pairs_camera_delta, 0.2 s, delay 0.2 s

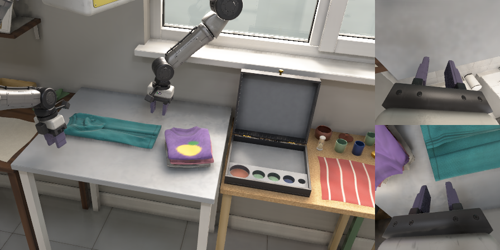R -113 -61 1514, -12 85 52, -97 -21 11, 36. L -466 58 1357, 12 86 50, 86 17 -49, 36. Base. Camera 895, 4 -83 -56

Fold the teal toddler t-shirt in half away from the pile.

R: position x=-1 y=+2 z=+4 rotation rx=+0.0 ry=-0.4 rz=-0.3 | L: position x=+77 y=-9 z=+5 rotation rx=+5.2 ry=-6.2 rz=+0.9 | base forward=+0 left=+0 turn_left=+0.0
